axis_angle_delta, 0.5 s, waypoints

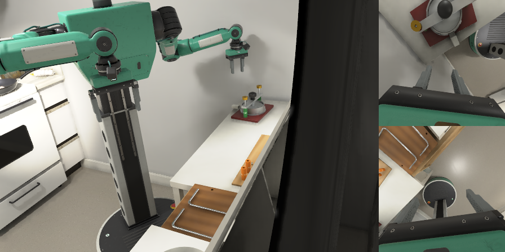R 485 -125 370, 0 0 -100, 0 -100 0, 110. L -28 677 208, -1 0 -100, -19 -98 0, 46. Base. Camera 1375 -326 724, -81 39 -43, 48 87 -11

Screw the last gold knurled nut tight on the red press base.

done
